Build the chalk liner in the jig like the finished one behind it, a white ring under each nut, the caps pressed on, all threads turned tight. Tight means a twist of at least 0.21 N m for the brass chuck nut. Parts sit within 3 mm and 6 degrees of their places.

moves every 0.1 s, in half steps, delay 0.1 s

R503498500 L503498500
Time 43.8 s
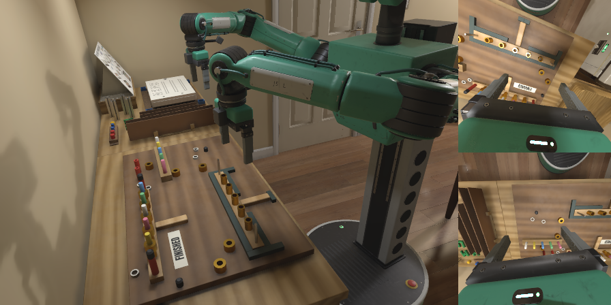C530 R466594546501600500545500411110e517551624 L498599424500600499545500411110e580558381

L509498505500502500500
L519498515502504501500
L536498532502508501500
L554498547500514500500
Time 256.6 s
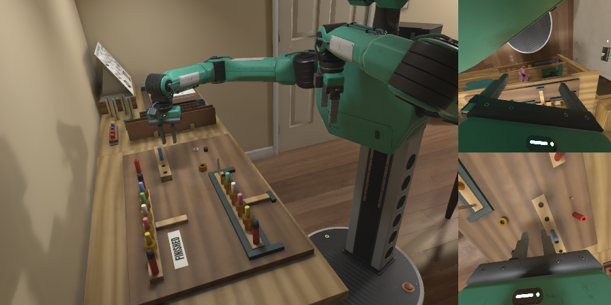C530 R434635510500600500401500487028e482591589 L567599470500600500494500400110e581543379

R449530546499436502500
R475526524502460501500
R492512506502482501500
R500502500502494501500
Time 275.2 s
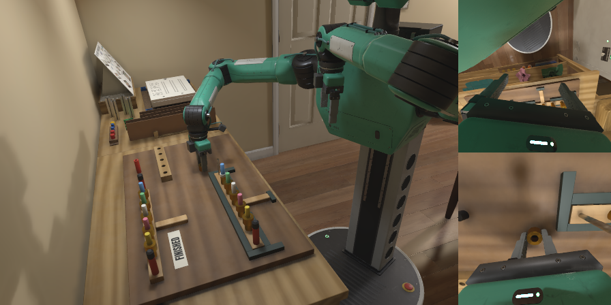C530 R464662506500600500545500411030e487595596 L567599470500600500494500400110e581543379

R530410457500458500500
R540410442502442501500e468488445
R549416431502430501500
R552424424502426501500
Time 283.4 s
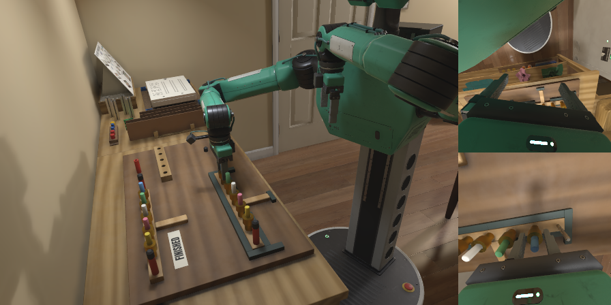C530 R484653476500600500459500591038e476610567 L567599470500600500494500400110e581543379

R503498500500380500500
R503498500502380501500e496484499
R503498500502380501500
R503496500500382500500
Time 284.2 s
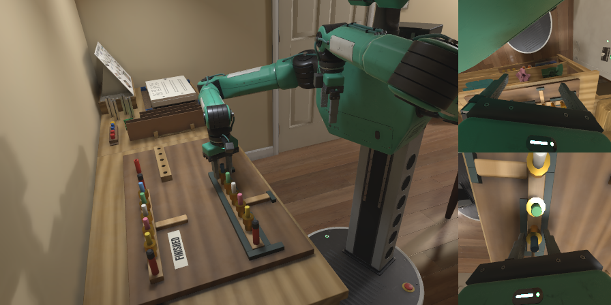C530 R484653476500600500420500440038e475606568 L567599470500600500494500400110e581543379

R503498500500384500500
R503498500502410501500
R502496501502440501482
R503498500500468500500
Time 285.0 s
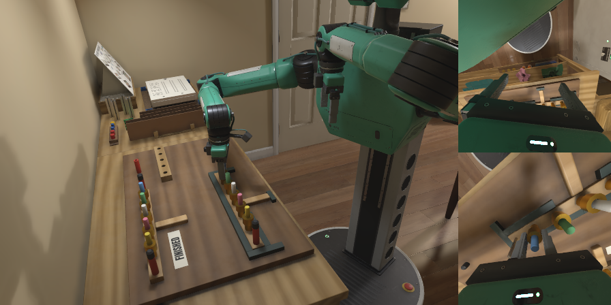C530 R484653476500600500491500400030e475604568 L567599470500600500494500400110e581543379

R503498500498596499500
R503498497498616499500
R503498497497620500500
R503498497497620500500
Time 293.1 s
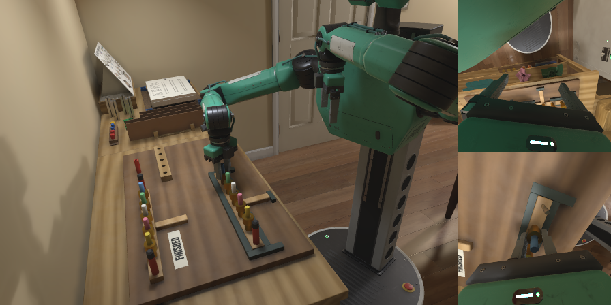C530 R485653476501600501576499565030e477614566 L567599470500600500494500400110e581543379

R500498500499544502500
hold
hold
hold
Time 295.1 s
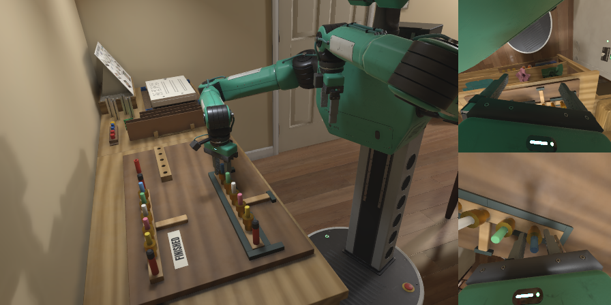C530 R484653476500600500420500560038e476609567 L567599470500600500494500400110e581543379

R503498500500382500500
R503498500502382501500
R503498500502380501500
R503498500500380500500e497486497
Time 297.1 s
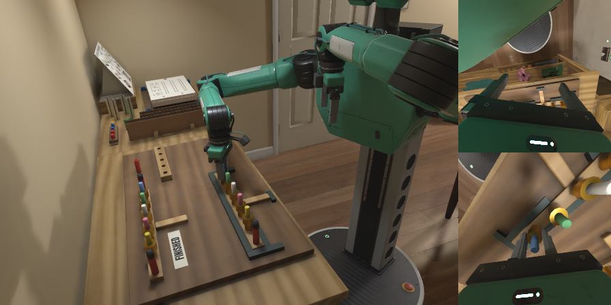C530 R484654476500600500459501409030e475604568 L567599470500600500494500400110e581543379

R503498497497620500500e501506496
R503498497497620500500
R503498497499620502500
R503498497499620502500
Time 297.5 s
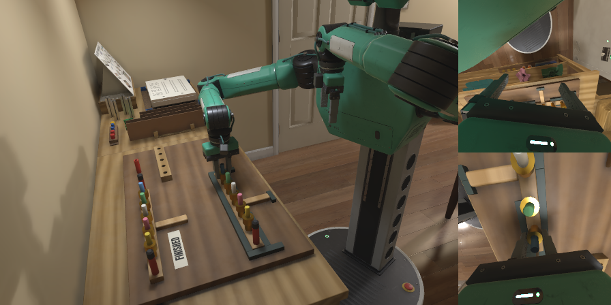C530 R485654476501600500403501476030e475606568 L567599470500600500494500400110e581543379

R500498497497620500500
R500498497497620500500
R500498497499620502500e500504500
R500498497499620502500
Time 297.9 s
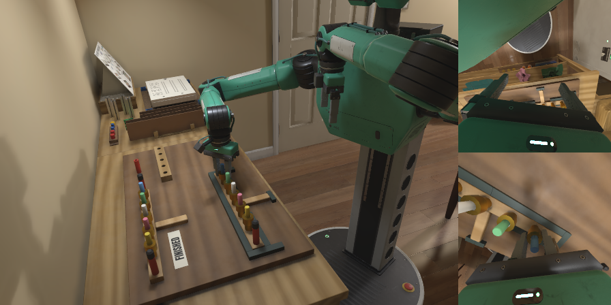C530 R485654476501600501421500561030e476609568 L568599470500600500494500400110e581543379

R500498497499620502500
R500498497499620502500
R500498497499620502500
R500498497499620502500
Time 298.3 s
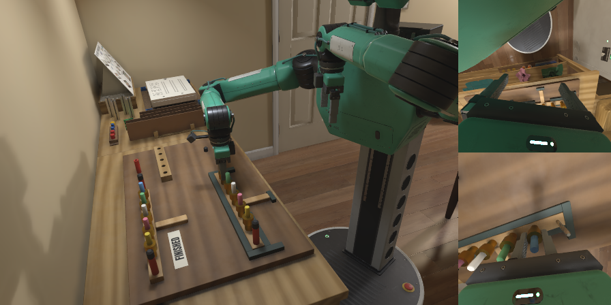C530 R485654476501600501498499600030e476611567 L567599470500600500494500400110e581543379

R498498499499614502500
R498498499497606503500
R498498499499578502500
R501498498499538502500
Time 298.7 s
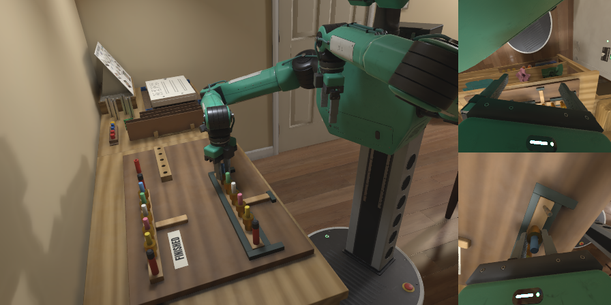C530 R485654476500600501570499571031e477614567 L567599470500600500494500400110e581543379

R503498497497514500500
hold
hold
R501498498499502502510
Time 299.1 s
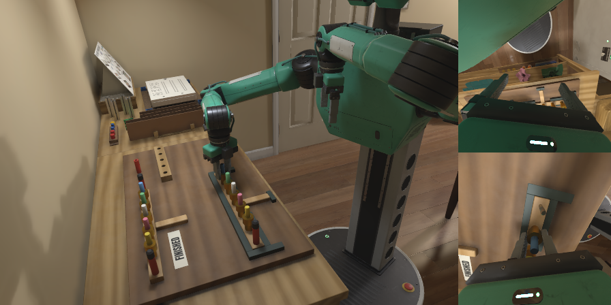C530 R485654476501600500576499565031e477614567 L567599470500600500494500400110e581543379

R501498498499502502507
hold
hold
R503482500500494500500
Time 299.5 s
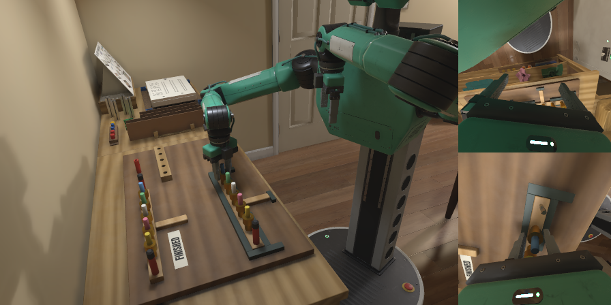C530 R484654476500600500577500564038e477614567 L567599470500600500494500400110e581543379

R500456500500482500500
R484434507502462501500
R455422520502436501500e489442514
R429428530502416501497e491416534
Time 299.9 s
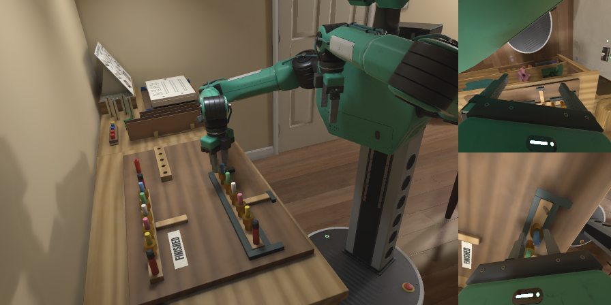C530 R481644477500600500562500579038e476611567 L567599470500600500494500400110e581543379

R414448536500406500500e498426540
R407468538500402500497e505460535
R401484538502402501500e505480525
R399492538500402503500
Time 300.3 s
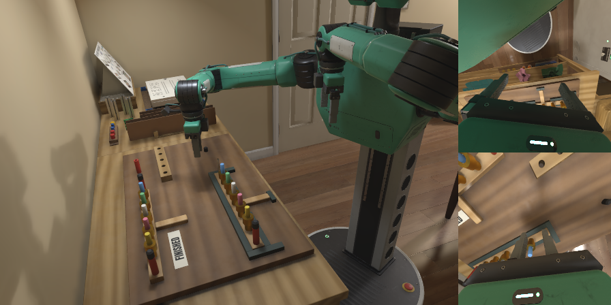C530 R462634485501600500496500600032e476597574 L567599470500600500494500400110e581543379

R400498540500400503500
R400502540500400503500
R401508538502400501500
R401512538502400501500
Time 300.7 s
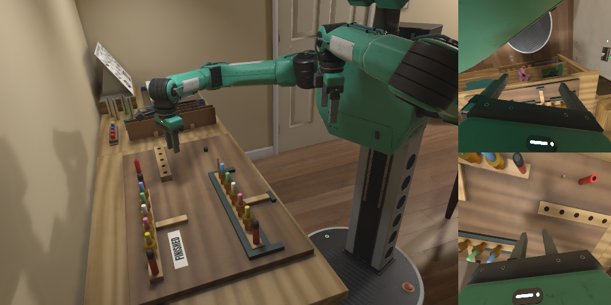C530 R439635494500600500430500571032e477595578 L567599470500600500494500400110e581543379

R403516537500400503500
R403522537500400503500
R406526536500400503500
R406534536502406501500
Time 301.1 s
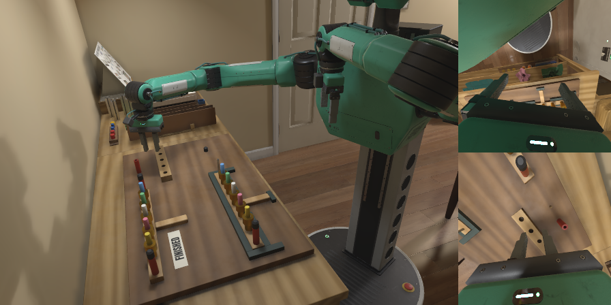C530 R418639503501600500400501505032e476595576 L567599470500600500494500400110e581543379

R411538533502414501500
R437536523500436503500
R467530512500460503500
R491516505500482503500
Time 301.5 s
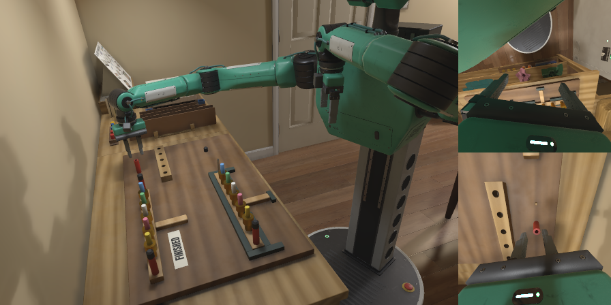C530 R401647510501600500412500452032e474596569 L567599470500600500494500400110e581543379

hold
hold
R504498498500500500500
hold
R504500498
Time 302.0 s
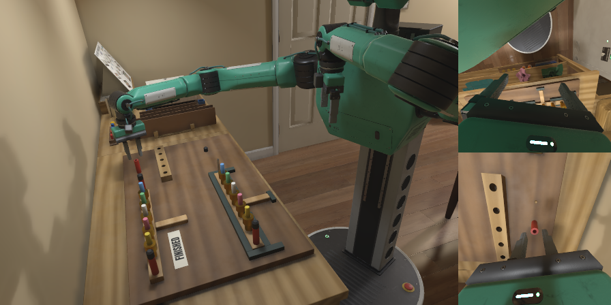C530 R400649510500600500415500448032e474596569 L567599470500600500494500400110e581543379

R503510497500496500500
R503524497500494500500
R504530498500492500500
R504528498500492500500
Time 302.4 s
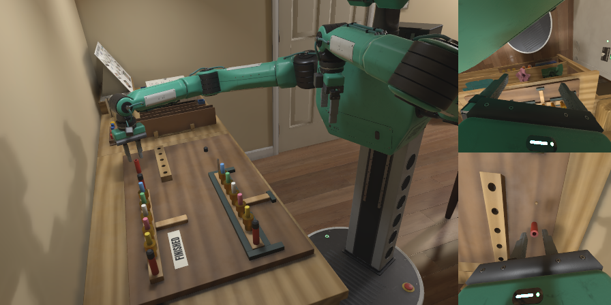C530 R400652510500600500416500446032e474598568 L567599470500600500494500400110e581543379

R503518500500492500500
R503510500502492501481
hold
hold
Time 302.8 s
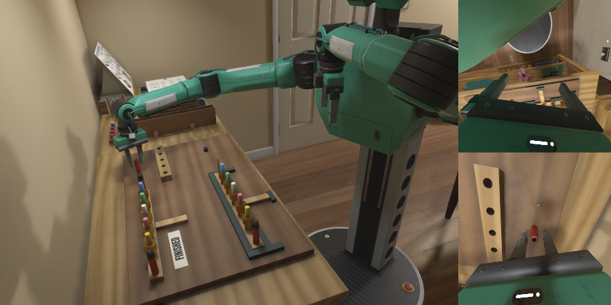C530 R400657510500600500420500441024e474599568 L567599470500600500494500400110e581543379

hold
R503492500
R503468500500498500500
R504444501499494502500
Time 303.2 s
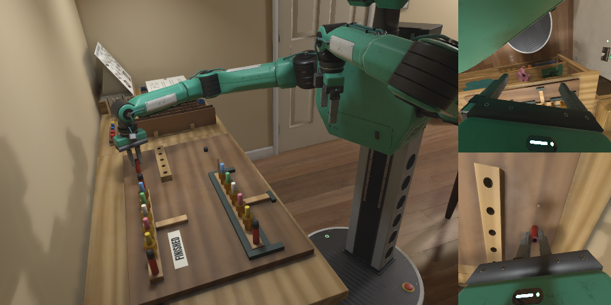C530 R401656510500600501420501440017e474599568 L567599470500600500494500400110e581543379

R508428499499490502500
R518424497500486500500
R551432488501480498500
R585442482500474500500
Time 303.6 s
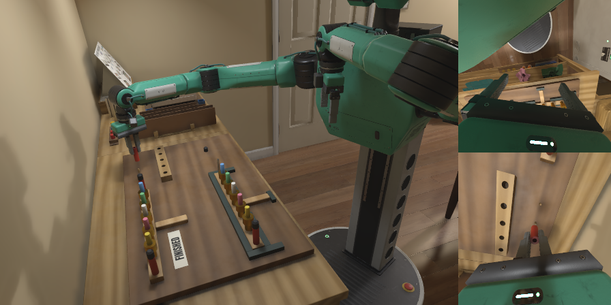C530 R403641509500600500426500433017e474595569 L567599470500600500494500400110e581543379

R609452478500472500500e514486545
R618460475501472498500e514484540
R622468474501472498500
R622474471500472497500
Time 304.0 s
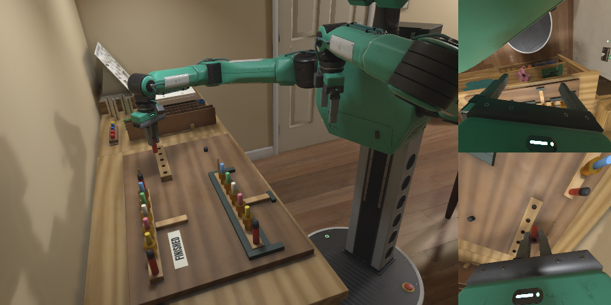C530 R426632504499600500441500419017e477591579 L568599470500600500494500400110e581543379

R625478471500472497500
R627482472501472498500
R627488472500472500500
R624492472500474500500
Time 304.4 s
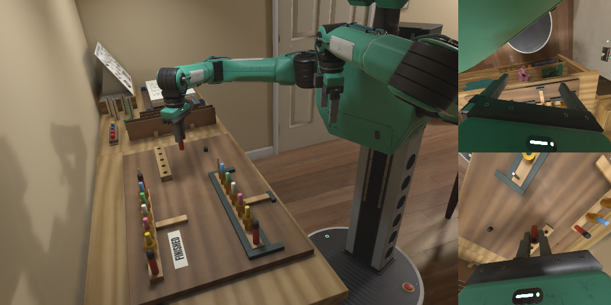C530 R452627497499600500460500409017e479590584 L567599470500600500494500400110e581543379

R618500473500478497500
R608508475500482497500
R578516481501488498500
R546520488501492498500
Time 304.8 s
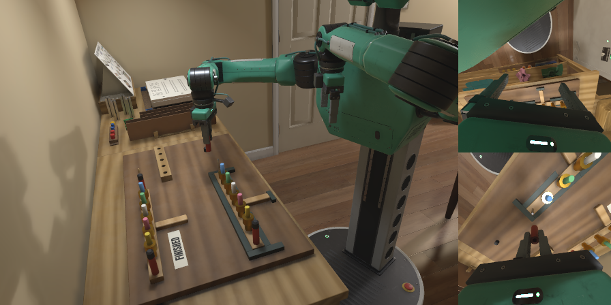C530 R475628491499600500474500403017e479591582 L567599470500600500494500400110e581543379

R521514494
hold
hold
hold
hold
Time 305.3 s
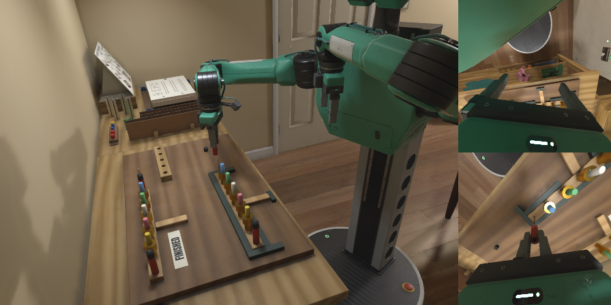C530 R479630490500600500477500403017e478592581 L567599470500600500494500400110e581543379

hold
hold
R508506499
R513516497
R510518498
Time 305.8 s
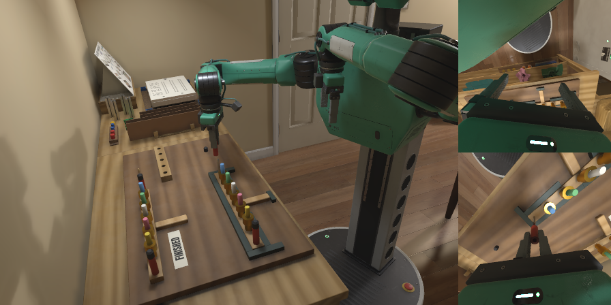C530 R479632490500600500476500403017e478593581 L567599470500600500494500400110e581543379

R507516498
R506516499
R504516501
R503524500
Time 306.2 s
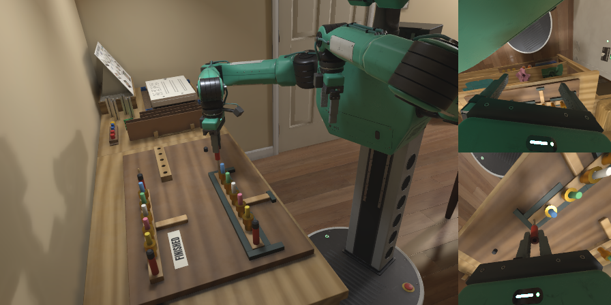C530 R480636489500600500476500403017e478594581 L567599470500600500494500400110e581543379

R503534500
R503544500e502506507
R503546500499500502500e503508505
R501542498
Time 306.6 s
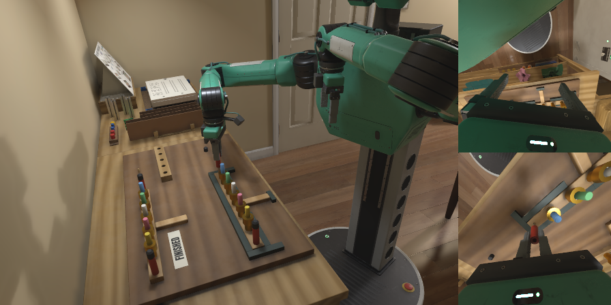C530 R480644490500600500476500403017e479596582 L567599470500600500494500400110e581543379

R503536500
R503524500
R503514500
hold
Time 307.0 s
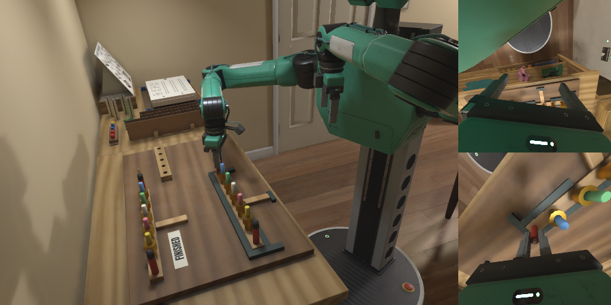C530 R480652490500600500476500403017e479598582 L567599470500600500494500400110e581543379

hold
R503500500500500500510
hold
hold
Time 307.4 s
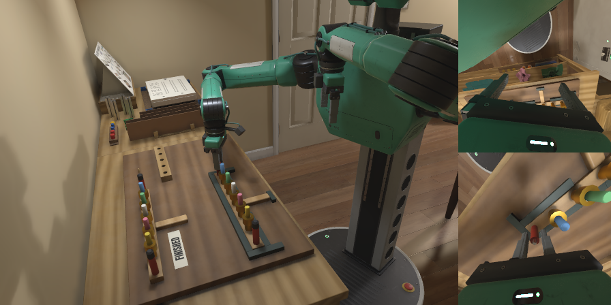C530 R480652490500600500476500403027e480598582 L567599470500600500494500400110e581543379

hold
R503492500
R503466500
R502438501
R498422512500498500500
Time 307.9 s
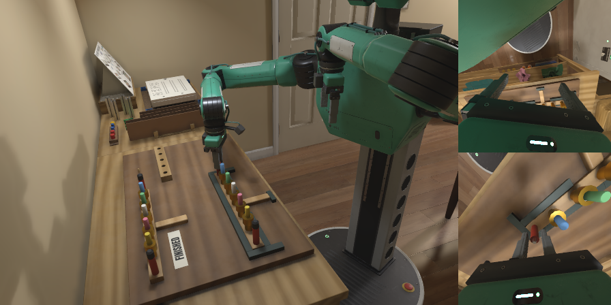C530 R480649490500600500476500403027e479598582 L567599470500600500494500400110e581543379

R494420529500496500503
R482446566500496500500
R470480600500496500500
R466512617500496500500
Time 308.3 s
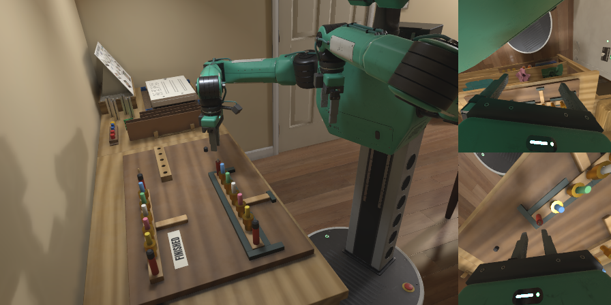C530 R478635497500600500479500402030e482592589 L567599470500600500494500400110e581543379

R465532619500494500500
R465546616502494501500
R464554610502496501503
R469562601500496500500
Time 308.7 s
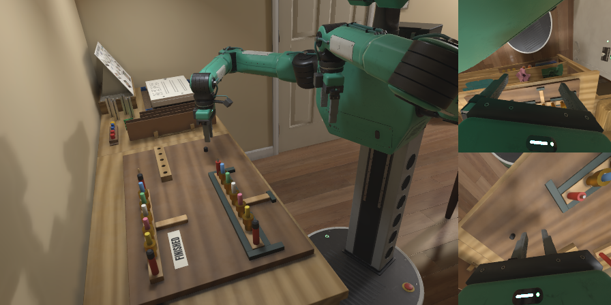C530 R470641523500600499482499402030e499586611 L567599471500600500494500400110e581543379

R473566589
R482556560502498501500
R490540531
R498520512
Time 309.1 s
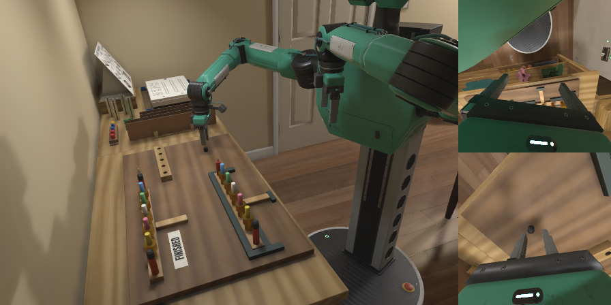C530 R464654542500600500485500401033e510580621 L567599470500600500494500400110e581544378

hold
R503496500500500500500
hold
R503500500
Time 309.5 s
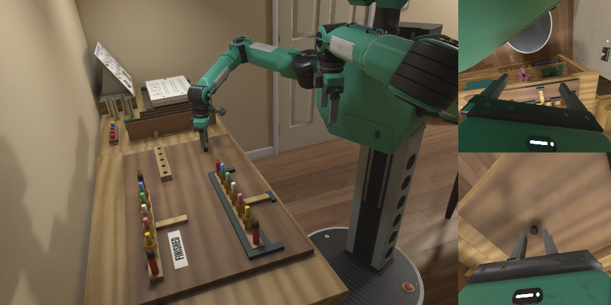C530 R464657543500600500485500401033e510579621 L567599470500600500494500400110e581544378

R503510500
R504520501
R504524501
R504522501
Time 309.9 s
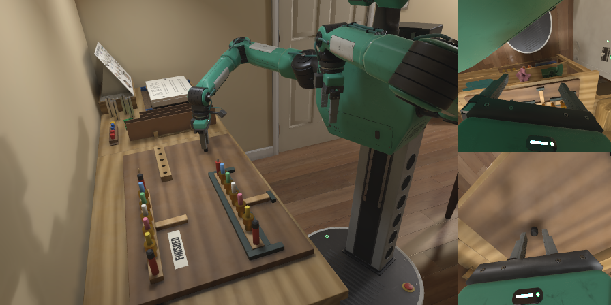C530 R464660543500600500485500401033e510580621 L567599470500600500494500400110e581543378

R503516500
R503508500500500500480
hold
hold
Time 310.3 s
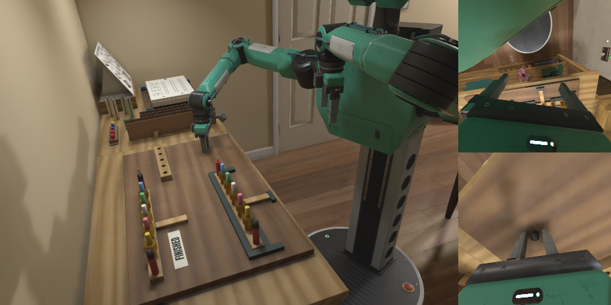C530 R464664543500600500485500401025e509580620 L567599470500600500494500400110e581543378

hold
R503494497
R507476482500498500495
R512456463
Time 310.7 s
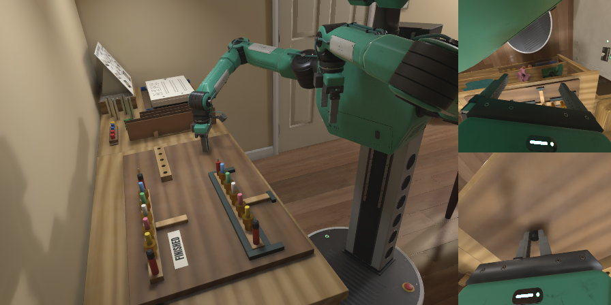C530 R464663543500600500485500401017e509580620 L567599470500600500494500400110e581543378

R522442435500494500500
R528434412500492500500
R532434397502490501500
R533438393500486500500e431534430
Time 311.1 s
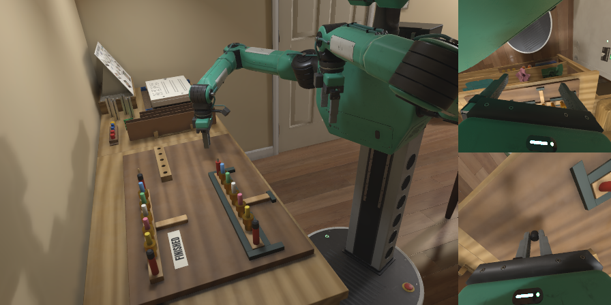C530 R468651527500600500490500401018e503584615 L567599470500600500494500400110e581543378

R535444391500484500500e428526415
R536448390500486500500
R535460391500488500500
R533472400500490500500
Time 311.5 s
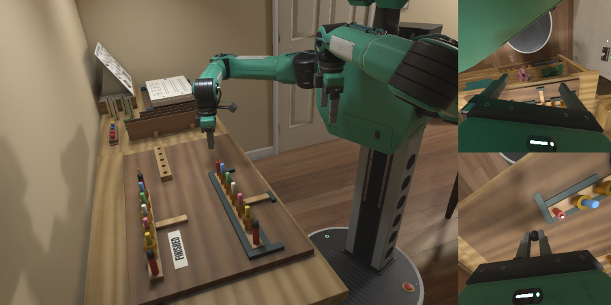C530 R475639503500600500501500400017e488590598 L567599470500600500494500400110e581544379

R524494429
R515508460499496502500
R507510485
hold
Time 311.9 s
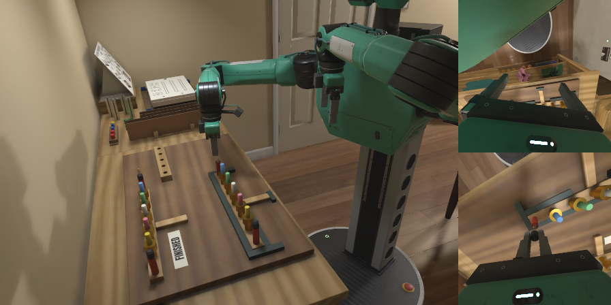C530 R479639490500600500505500400017e479594582 L567599470500600500494500400110e581543379

hold
hold
hold
hold
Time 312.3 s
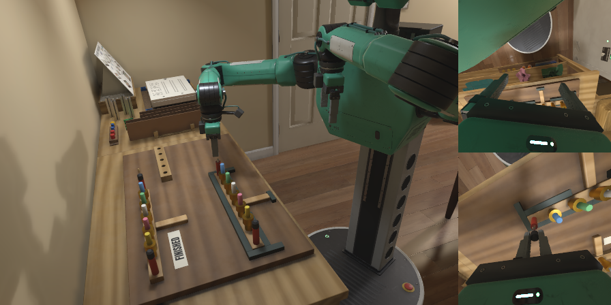C530 R479639489500600500505500400017e479595582 L567599470500600500494500400110e581543379

hold
R507504501
R513512500
R510514500
R507514501
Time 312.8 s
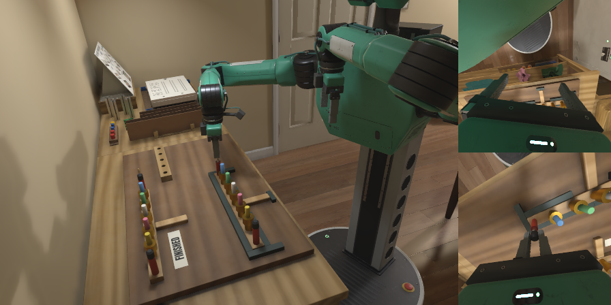C530 R480641490500600500505500400017e479595582 L567599470500600500494500400110e581543379

R503512500
R503510500
R503510500
R503508500
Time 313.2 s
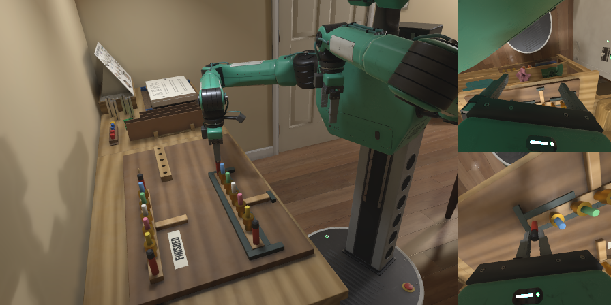C530 R480644490500600500505500400017e479596582 L567599470500600500494500400110e581543379

R503504500
hold
hold
R503500500500500500510
R503500500500500500508
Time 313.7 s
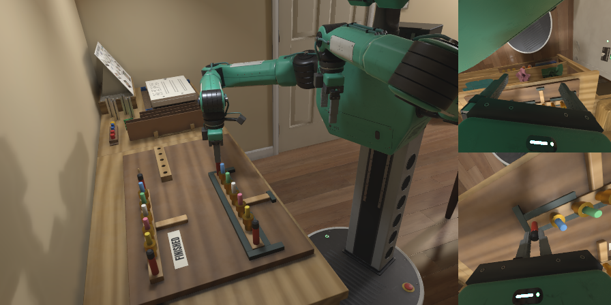C530 R480645490500600500505500400017e479596582 L567599470500600500494500400110e581543379

hold
hold
R503490500
R503480500
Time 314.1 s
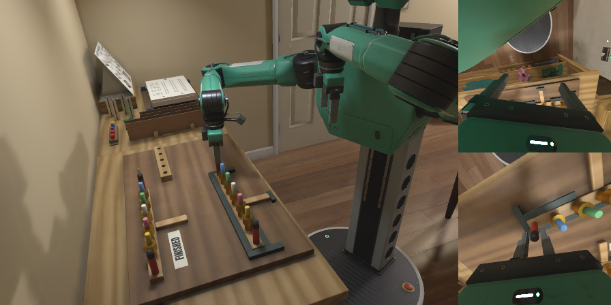C530 R480645490500600500505500400025e479597582 L567599470500600500494500400110e581543379

R503472500
R503470500
R503476500
hold
